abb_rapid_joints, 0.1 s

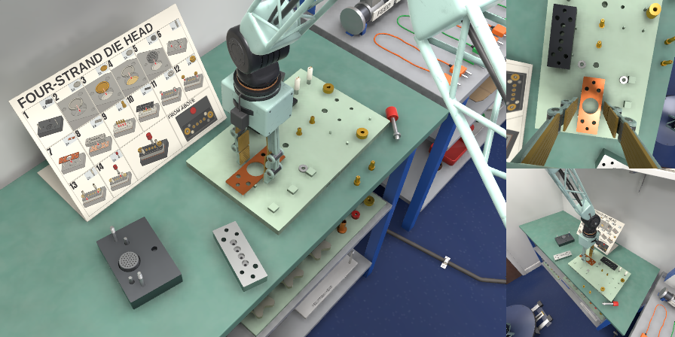R joints 14 50 97 0 33 -106, 825 -195 50, 0 0 -100, -100 -3 0, 66. Torso joints 148. Camera 294 377 1041, 42 -44 -79, -72 -69 0
MoveAbsJ [13.8,50.0,97.3,-0.1,32.7,-105.5], vmax, fine, tool0;
g_MoveTo 66.4;
Set_torso [147.8];

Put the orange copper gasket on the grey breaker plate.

g_MoveTo 26.4;
